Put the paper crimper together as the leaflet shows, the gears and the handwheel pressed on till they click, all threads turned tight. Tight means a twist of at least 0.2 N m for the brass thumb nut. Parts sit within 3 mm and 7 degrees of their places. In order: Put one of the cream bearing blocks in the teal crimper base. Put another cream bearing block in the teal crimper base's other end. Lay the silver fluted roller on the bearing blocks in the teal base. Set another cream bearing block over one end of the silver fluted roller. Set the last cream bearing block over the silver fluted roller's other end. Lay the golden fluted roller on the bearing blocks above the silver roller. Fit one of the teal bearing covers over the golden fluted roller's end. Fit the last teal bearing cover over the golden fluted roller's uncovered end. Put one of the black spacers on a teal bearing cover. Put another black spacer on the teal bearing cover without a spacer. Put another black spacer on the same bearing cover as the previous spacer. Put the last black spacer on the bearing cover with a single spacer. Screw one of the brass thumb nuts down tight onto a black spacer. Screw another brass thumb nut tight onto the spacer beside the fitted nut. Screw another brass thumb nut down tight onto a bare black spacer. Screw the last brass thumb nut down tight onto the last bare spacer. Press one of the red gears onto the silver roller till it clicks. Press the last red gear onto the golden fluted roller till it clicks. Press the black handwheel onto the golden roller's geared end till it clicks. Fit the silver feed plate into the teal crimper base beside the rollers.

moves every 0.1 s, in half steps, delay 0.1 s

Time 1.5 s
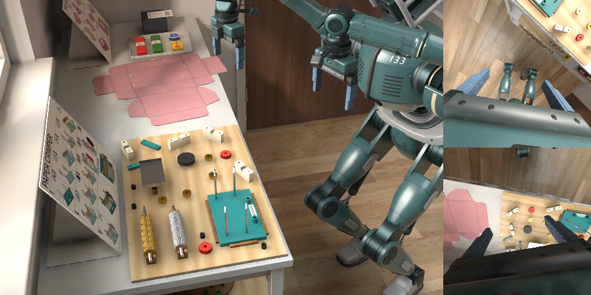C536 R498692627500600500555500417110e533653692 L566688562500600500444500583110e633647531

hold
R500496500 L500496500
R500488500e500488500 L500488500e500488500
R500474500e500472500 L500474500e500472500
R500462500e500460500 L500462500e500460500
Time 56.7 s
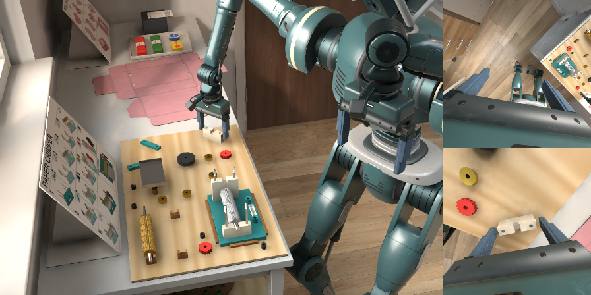C536 R484758629501600501420500559088e510635648 L561648446500600500434500575110e632615437

hold
R500500500
R500500500500500500474
hold
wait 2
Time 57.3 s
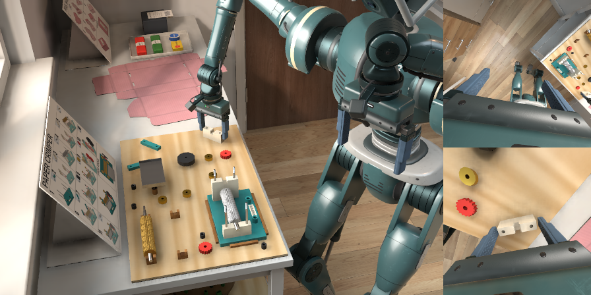C536 R484758629501600501420500560080e510635648 L561648446500600500434500575110e632615437

hold
hold
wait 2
R503480486
R504458465500496500500
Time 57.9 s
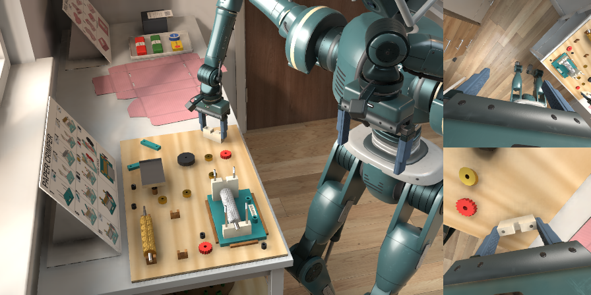C536 R485758628501600501420500560073e510635648 L561648446500600500434500575110e632615437

R507448437500490500500
R511448414500482500500
R512450402500478500500
R513454398500478500500
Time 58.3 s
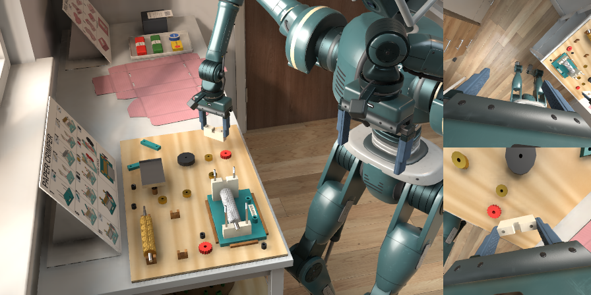C536 R486747614500600502414500552073e512630647 L561648446500600500434500575110e632615437

R515458396498478500500
R513460398498480500500
R513460396500478498500
R513460396500478498500
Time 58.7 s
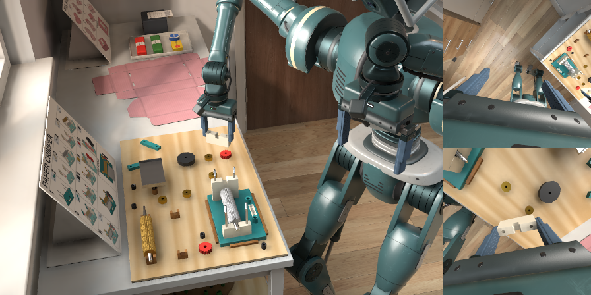C536 R489738592500600501407500538073e509634647 L561648446500600500434500575110e632615437

R513462396500478500500
R513462396500480500500
R513460396500480500500
R513460396500478500500e447652419
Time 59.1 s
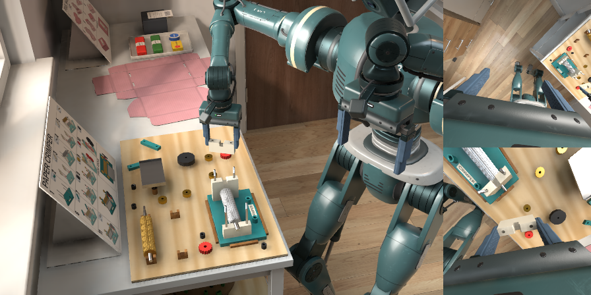C536 R493729570500600501403500523073e500656644 L561648446500600500434500575110e632615437

R513462396500478500500e448632391
R513462396500478500500e449590375
R515464394500478500500e448544373
R515466392500478500500e449504375
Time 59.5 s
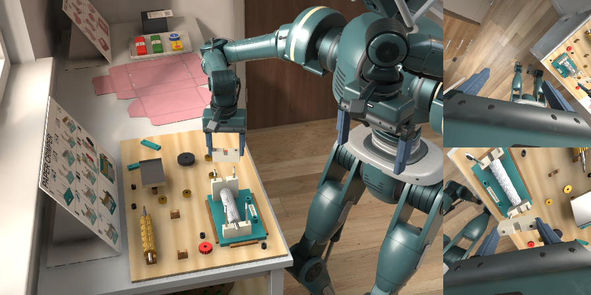C536 R496721548500600501400500507073e490684623 L561648446500600500434500575110e632615437

R515474394500478500500e455480382
R513482394500478500500e464468389
R513500394498480500500e475462398
R512520402498480500500e488474407
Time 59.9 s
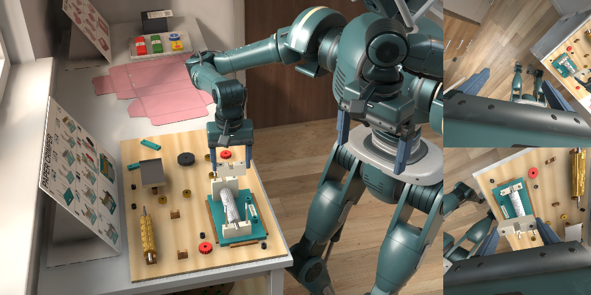C536 R498716528500600502400500492073e481681597 L561648446500600500434500575110e632615437

R509540431498484500500e500500440
R504550463498490500500e505516471
R503540488
R500522496
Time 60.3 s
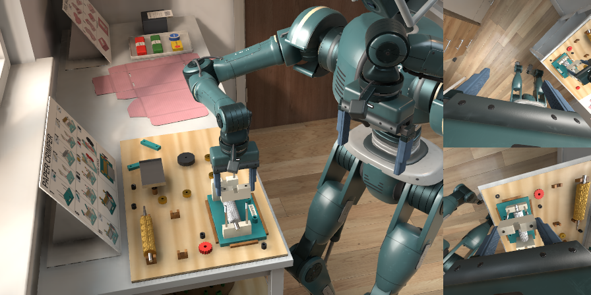C536 R500725513499600502402500481073e480680583 L561648446500600500434500575110e632615437

hold
R500502500
hold
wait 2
R500506500
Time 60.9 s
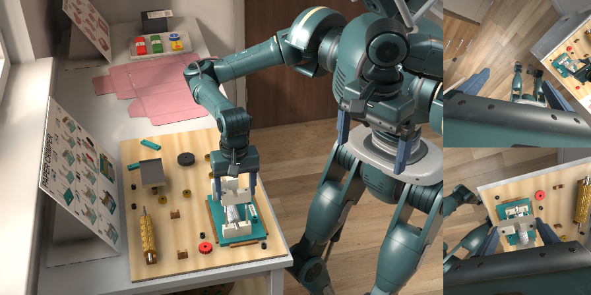C536 R501726512499600501402500481073e480681583 L561648446500600500434500575110e632615437

R500510500
R500512502
R500512502
R500512500
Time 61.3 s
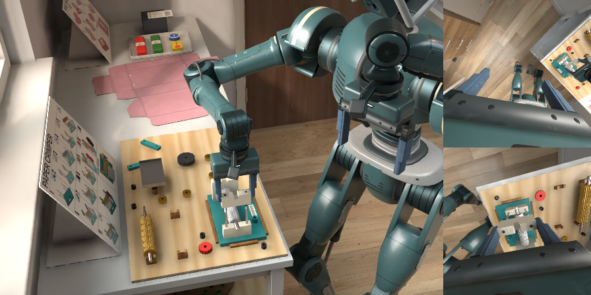C536 R501728512499600501402500481073e480682583 L561648446500600500434500575110e632615437

R500510500
R500510500
R500512500
R500512500
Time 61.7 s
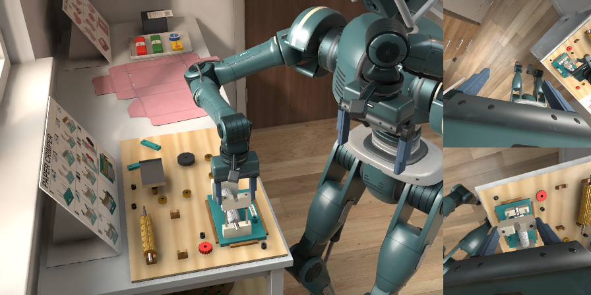C536 R501731512499600501402500481073e481683584 L561648446500600500434500575110e632615437

R500512500
R500512500
R500510500
R500506500
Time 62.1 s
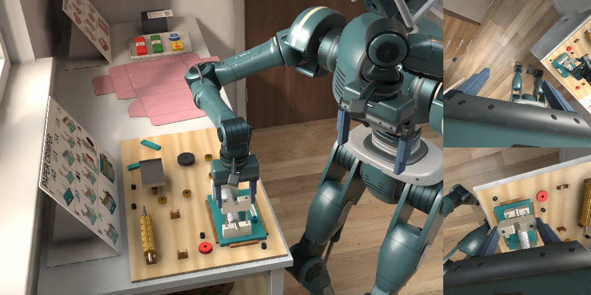C536 R500733512499600501402500481073e481684584 L561648446500600500434500575110e632615437

hold
hold
R500504500502498498500
R500502500
hold
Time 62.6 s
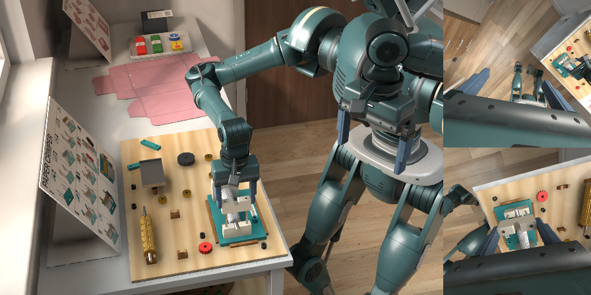C536 R500733512499600501402500481073e481684584 L561648446500600500434500575110e632615437

hold
R500500500
R500502498
hold
R500502500
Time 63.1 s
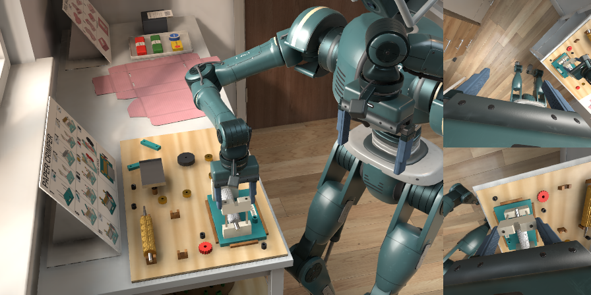C536 R500734512500600502402500480073e481684584 L561648446500600500434500575110e632615437

hold
hold
hold
R500530500
R500558500
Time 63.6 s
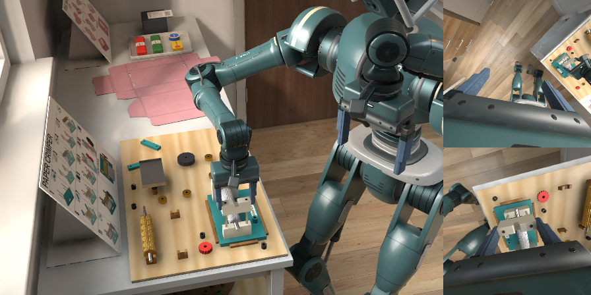C536 R501734512500600502402500480073e481684584 L561648446500600500434500575110e632615437

R500562500
R500544500
R502524500
hold
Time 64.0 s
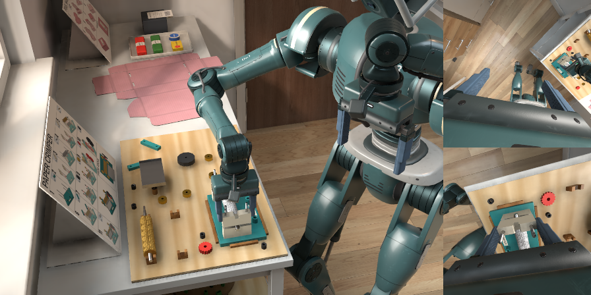C536 R500745512500600502402500480073e483688584 L561648446500600500434500575110e632615437

hold
R500500500500500500512
hold
hold
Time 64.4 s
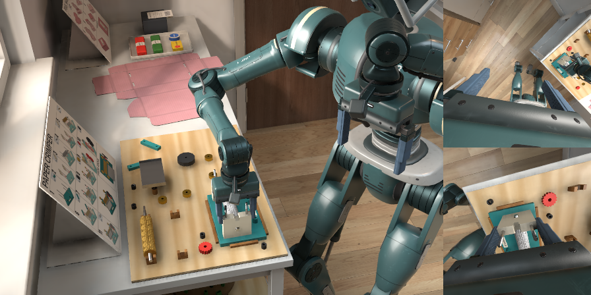C536 R501746512500600502402500480074e483689584 L561648446500600500434500575110e632615437

hold
hold
hold
R500474500
R500448500
